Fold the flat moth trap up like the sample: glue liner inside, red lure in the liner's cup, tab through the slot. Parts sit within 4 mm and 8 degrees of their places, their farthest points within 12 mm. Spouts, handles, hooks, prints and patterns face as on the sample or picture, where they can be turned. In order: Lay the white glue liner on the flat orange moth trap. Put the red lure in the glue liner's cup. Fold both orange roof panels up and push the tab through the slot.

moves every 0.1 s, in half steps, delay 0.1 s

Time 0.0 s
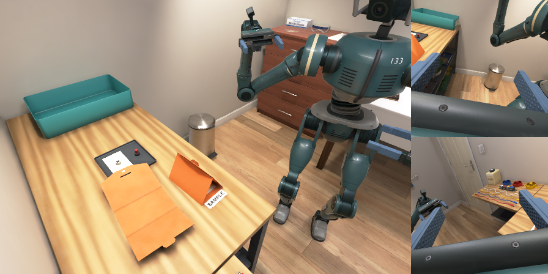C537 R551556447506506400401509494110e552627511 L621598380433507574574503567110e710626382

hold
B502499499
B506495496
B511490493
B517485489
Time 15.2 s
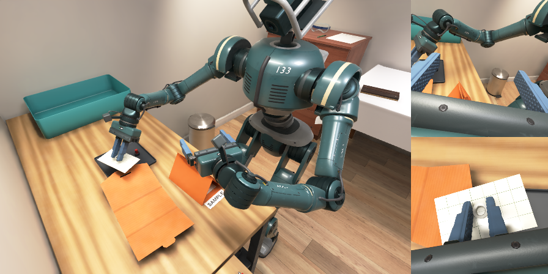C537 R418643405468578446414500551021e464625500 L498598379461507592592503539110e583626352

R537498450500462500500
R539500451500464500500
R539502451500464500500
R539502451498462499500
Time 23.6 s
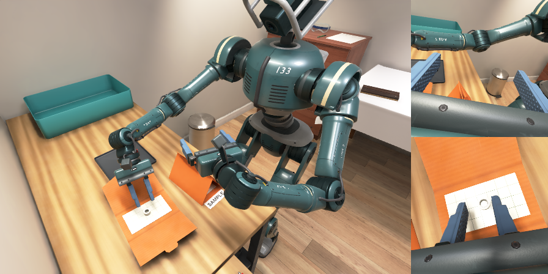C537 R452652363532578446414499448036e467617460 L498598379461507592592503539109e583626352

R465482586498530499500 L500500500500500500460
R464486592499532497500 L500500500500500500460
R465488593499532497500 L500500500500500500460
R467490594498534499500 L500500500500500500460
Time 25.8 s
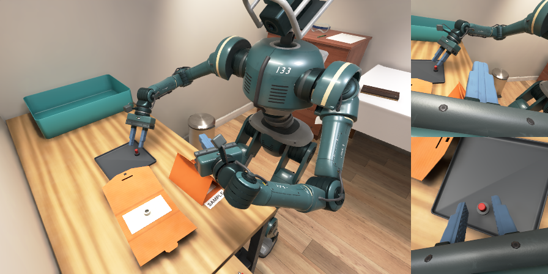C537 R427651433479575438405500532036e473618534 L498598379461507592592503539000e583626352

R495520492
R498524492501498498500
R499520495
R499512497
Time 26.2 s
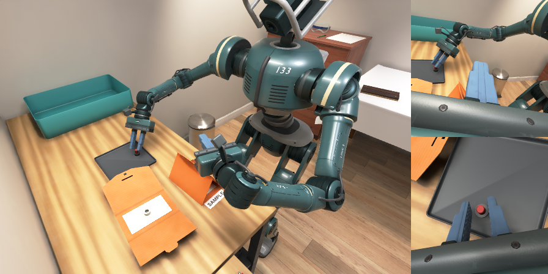C537 R426655431480576438405501531025e473621532 L498598379461507592592503539000e583626352

hold
R500504500
R500502500500500500485
hold
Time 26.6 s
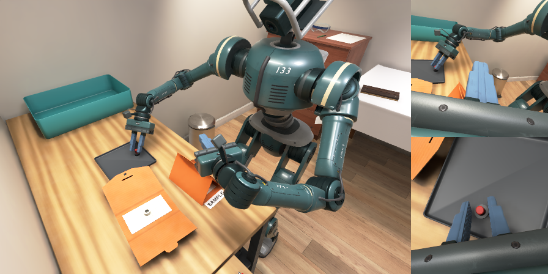C537 R426656431480576438405501531025e473621531 L498598379461507592592503539000e583626352

hold
hold
R500500500500500500497
hold
hold
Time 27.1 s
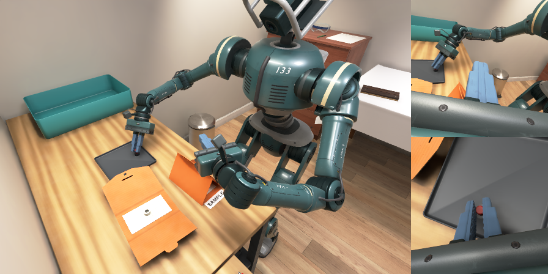C537 R426656431480576438405501531011e473621531 L498598379461507592592503539000e583626352

hold
R500490500 L500508493498496496500
R500478500 L496518484496490495500
R501464494 L493530473493484491500
R504456481500496500500 L490542462489478487500
R511458458501490503500 L487550455487472483500
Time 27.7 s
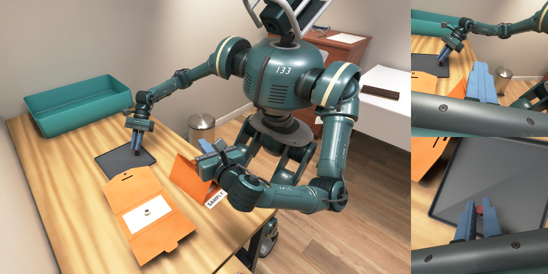C537 R427652431480576438405501531011e472620531 L497602376455511589589501545000e585627351

R518468434500486500500 L486554452487470483500
R525480415500482500500 L488554451487470483500
R530488404500478500500 L489554449487470483500
R532492400500476500500 L489554449487470483500
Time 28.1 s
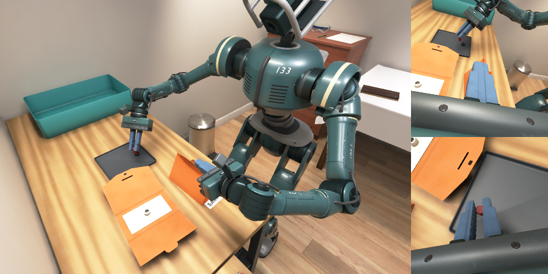C537 R429645420485576437403501523011e467622519 L495611367442524578579496561000e593626349

R533496398500476500500 L490554450488470481500
R534500399500476500500 L490554450488470481500
R538500401500478500500 L491554448487470483500
R539502402498478499500 L491554448487472483500
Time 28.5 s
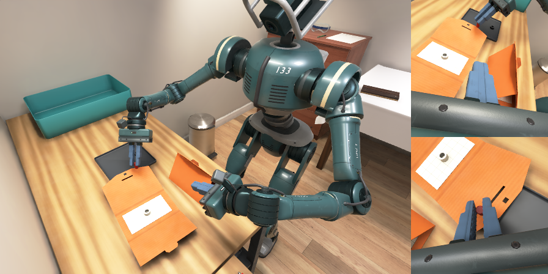C537 R437644396498576435400500504011e464625498 L492624355429541558561493579000e598625347

R541506403498476499500e510500406 L491552448487472483500
R541510403499476502500 L491552448485470482500
R542512406499478502500 L492552447487470483500
R536516419500482500500 L495550450489472484500
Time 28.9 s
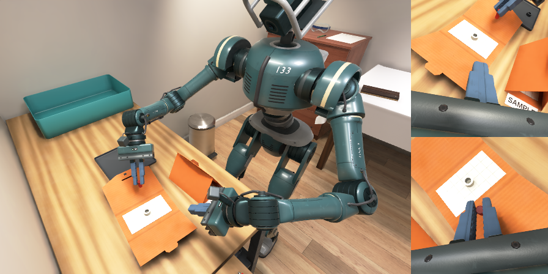C537 R446645375509576436401500486011e465625478 L490636344425555537541495591000e600624346

R532520435500484500500 L494546455489474484500
R520518458500490500500 L495534465491480488500
R511514478500496500500 L496522479492488493500
R502508492 L498510492497494498500
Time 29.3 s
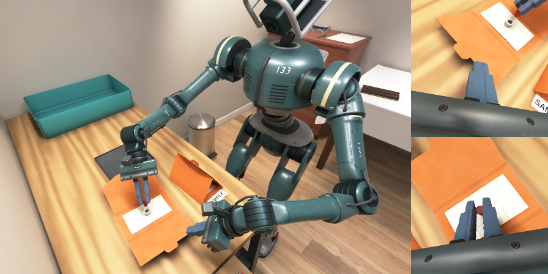C537 R452649360517576437403501474011e468622464 L489646334427566519524499597000e600623346

L501502498
hold
hold
R499506502
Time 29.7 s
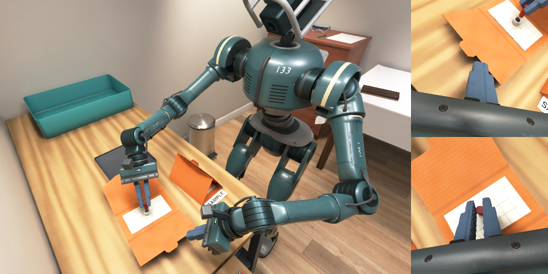C537 R453650359517576437403500474011e469622463 L489647333427567516521500598000e600623346

R497510501
R497516501
R500520500
R500520500
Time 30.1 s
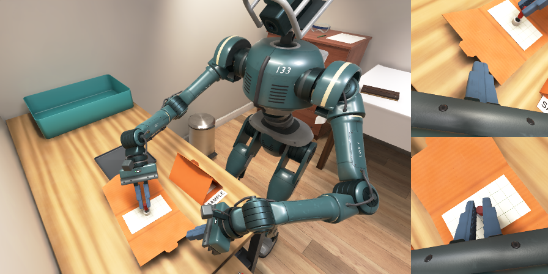C537 R452652359517576437403500474011e469622463 L489647333427567516521500598000e600623346

R500518500
R500514500
R500510500
R500506500
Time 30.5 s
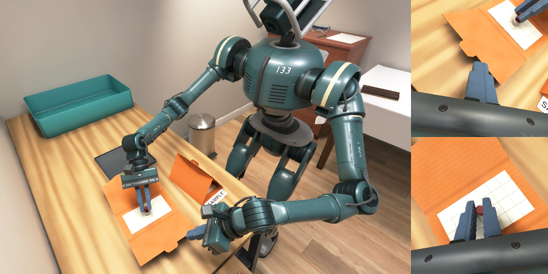C537 R452656359517576437403500474011e470624463 L489647333427567516521500598000e600623346

hold
hold
R500500500500498500509
hold
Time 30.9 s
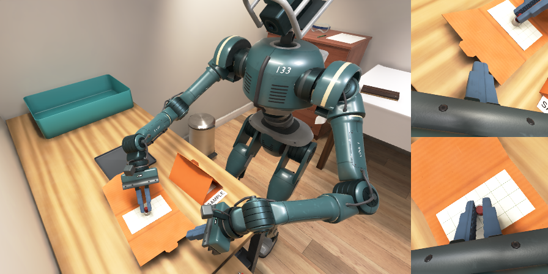C537 R452657359517576437403500474011e470624463 L489647333427567516521500598000e600623346

hold
R500500500
R499494502500500500504
R500484504
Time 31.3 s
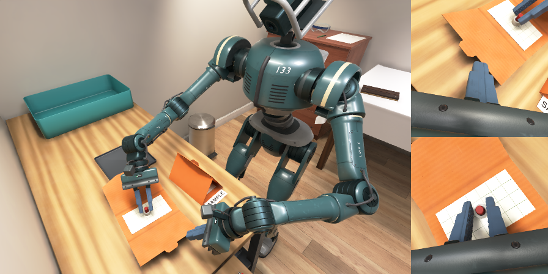C537 R452657359518576437404500473024e470624463 L489647333427567516521500598000e600623346

R496468511498502499500
R490454524497504501500
R482452545497508501476e483506544
R472462567496512500500
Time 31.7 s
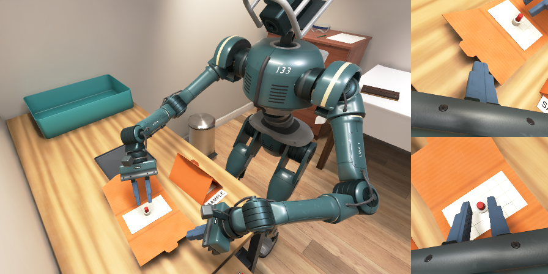C537 R451649363516575436403500475023e468623466 L489647333427566516521500598000e600623346

R464474583494514499500
R463484594492516498500
R459494599492518498500
R458502601493520500500
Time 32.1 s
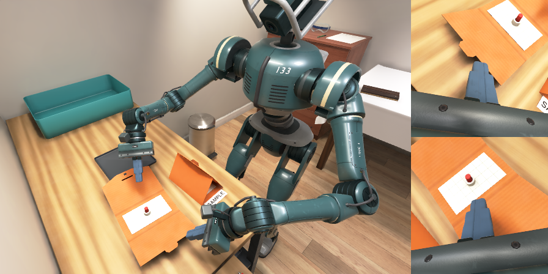C537 R443644382509572431401500487000e465626484 L489647333427566516521500598000e600623346

R461506598493520500500e512508600
R463512594494518499500e518506595
R467514578494514499500
R477512554496510500500
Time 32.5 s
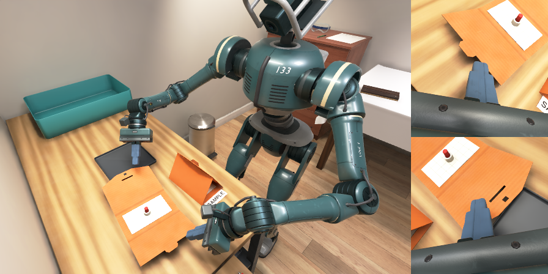C537 R435646403499568427400500501000e467628506 L489647333427566516521500598000e600623346

R487506530
R496504511
R499502502500500500500
hold
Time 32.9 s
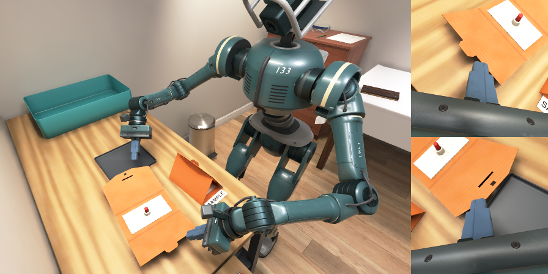C537 R433647409497567426400500504000e469627514 L489647333427567516521500598000e600623346

hold
R497512501505500499500 L499520502500500493500
R496526502510502499500 L500540504498500487500
R497538501513502498500 L500550504497500486500
R500542500512500500500 L500552504496500488500
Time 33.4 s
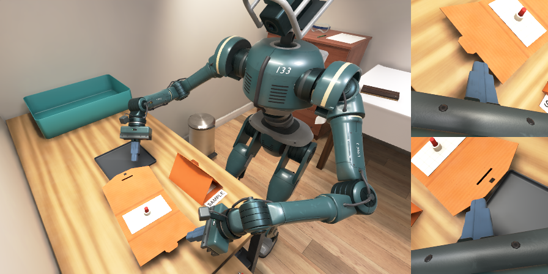C537 R432649409497570428400500505000e468627513 L489651333430570515521500598000e598624346

R501534498507500500500 L497542505498500492500
R503524495504500500500 L496530507500500496500
R508512491503500499500 L495514509
R511502486 L494504510
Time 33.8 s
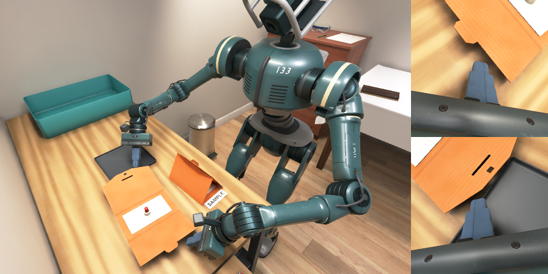C537 R432656409497573432400500505000e469628511 L489659334435574514521500598000e596625347

R512490484 L490492513
R513478482500498500500 L489480514e489500503
R513464482500494500500 L489468514500504500500e488496500
R513452482499490502500 L488460516499506502500
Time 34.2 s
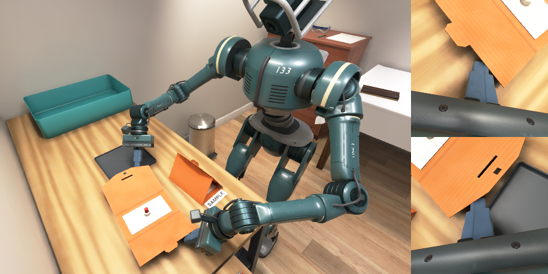C537 R435655405497574433400500504000e468629508 L487658337435574514521500598000e595625348

R516448477497488501500 L484454519501508503500
R521450468498484499500 L482454522501510503500
R528460461498482499500 L479460527501512505500
R531470456498482499500 L476468532501512505500
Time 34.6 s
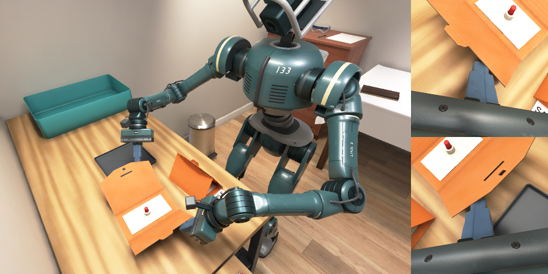C537 R439645400503574432400500495000e465626503 L484649341435574518527500596000e591623347

R532482454498482499500 L472476535502510504500
R532488454498484499500 L471482536501510503500
R529494459498484499500 L471490536501510503500
R527498463497486501500 L470496538502510504500
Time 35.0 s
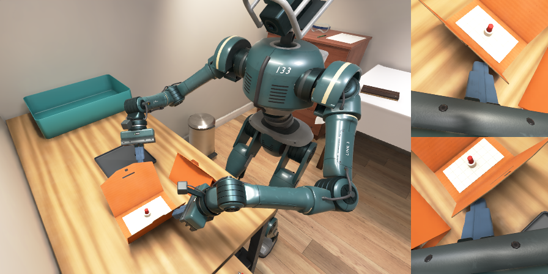C537 R445640390513573433402501482000e463625494 L478644348434571524535500594000e586622348

R524504468499486502500 L471502536502510504500
R519506472500488500500 L471506536502510504500
R517508475498490499500 L473510533501506503500
R517510475498490499500 L476514532
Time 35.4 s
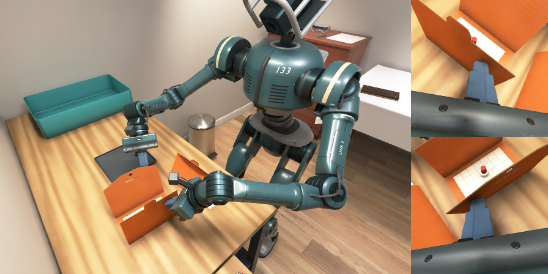C537 R450640383519572434404500472000e464625486 L472644356434569530542500591000e580622350

R516510477e510508476 L480518530500502500500
R514510480500498500500 L483520525
R511512486 L485516517
R508510491 L490512513
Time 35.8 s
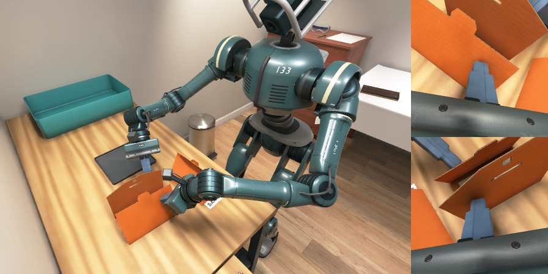C537 R454642378523572434405500468000e465626482 L467647363435569532543500590000e576623353

L496508507
R501502498 L498504503
hold
hold
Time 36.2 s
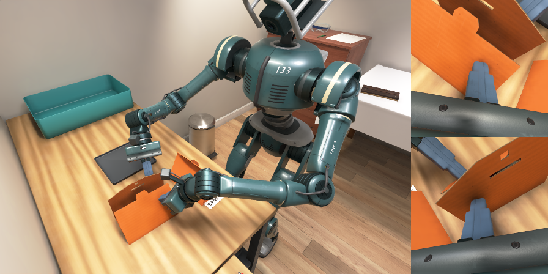C537 R455643377523572434405500468000e466626481 L466649364435569531543500590000e575624354

hold
R502502497 L502498497
R504504493 L503498495
R507504492 L504498493
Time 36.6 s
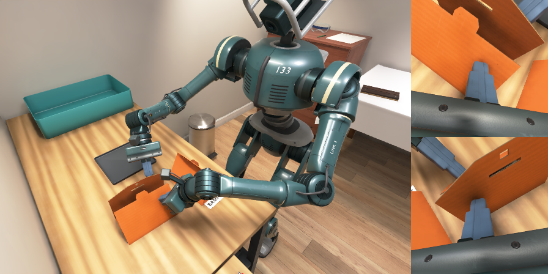C537 R455644376523572434405500468000e466626481 L466649364435569531543500590000e575624354

R506504494 L504498493
R505504496 L503500495
R502504497 L504500498
R501504498
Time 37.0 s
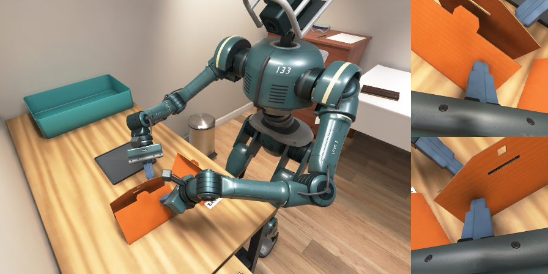C537 R456644375523572434405500468000e466627480 L467648363434569531543500590000e576624353

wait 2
R500500500
L500502500
R502502497
R504504493 L500504500
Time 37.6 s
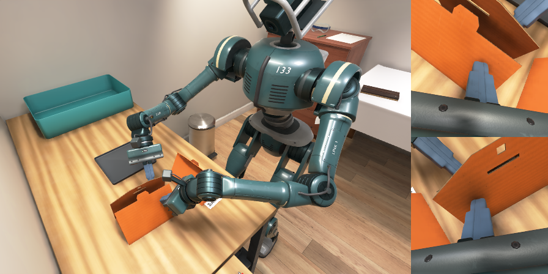C537 R456645375523572434405500468000e466627480 L467648363434569531543500590000e576624353

R503504495 L497504501
R502504497 L496504502
R501504498 L498504503
R501504498 L499504502
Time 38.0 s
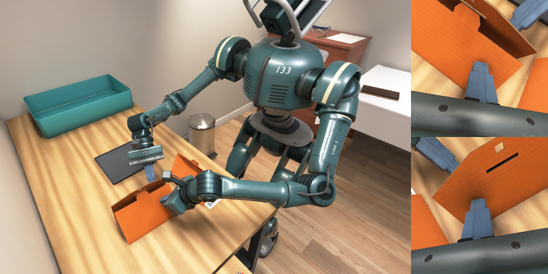C537 R457645374523572434405500468000e467627479 L467649363435569531543500590000e576624353

R501504498 L501504498
R505506496 L502502497
R506508494 L503500495
R507508492 L503500495
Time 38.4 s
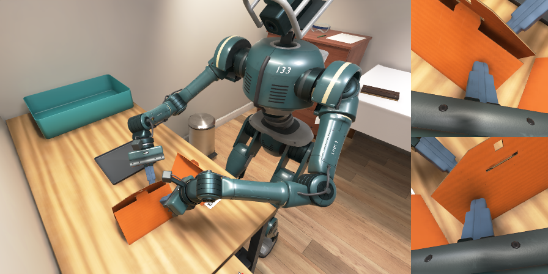C537 R457646374522572434405500468000e467627479 L467649363434569531543500590000e576624353

R505508491 L503500495
R504508493 L503500495
hold
R501504498
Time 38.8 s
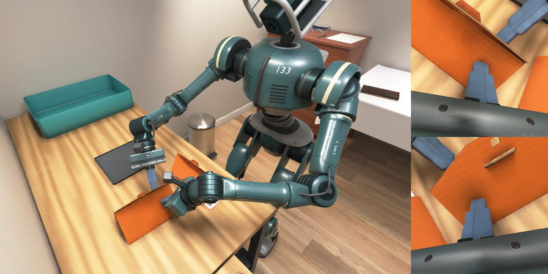C537 R458648372523572434405500468000e468628477 L468649362434569531543500590000e577624353

hold
hold
R498500503 L503496495
R494496510 L508492491
R489484519 L516482484
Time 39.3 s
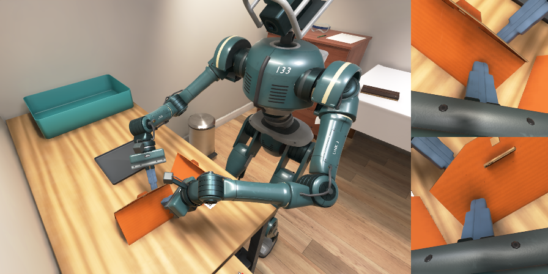C537 R458648373523572434405500468000e468628478 L468649361435569531543500590000e577624353

R485470529500500500540 L523472481500500500540
R486458536500500500540 L531458479500500500540
R490450541500500500540 L536450482500500500540e526492483
R495448539500500500540 L539446486500500500540
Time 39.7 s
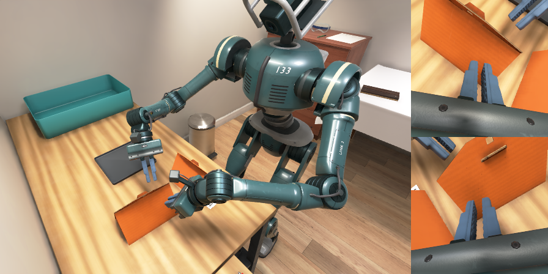C537 R456641379523572434405500468015e465626482 L474642357434569531543500590012e581622350

R497448536500498500536 L534450490500500500539
R498460527 L526460492
R499474518500500500500 L517474494
R499488509 L508488498
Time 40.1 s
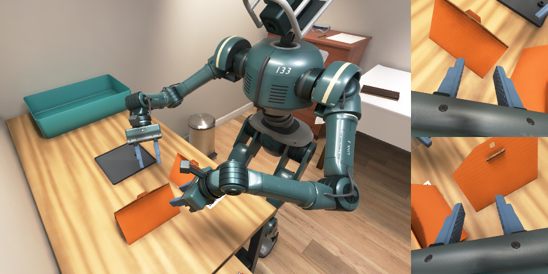C537 R455631386523572434406500467051e462623487 L480632355434569531543500590048e586620346

hold
hold
hold
hold
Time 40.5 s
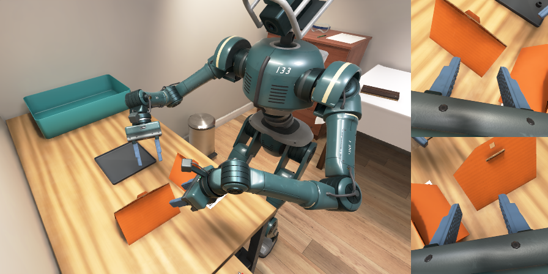C537 R455630387523572434405500468055e462622488 L481631355434569531543500590056e587619346

hold
hold
hold
hold
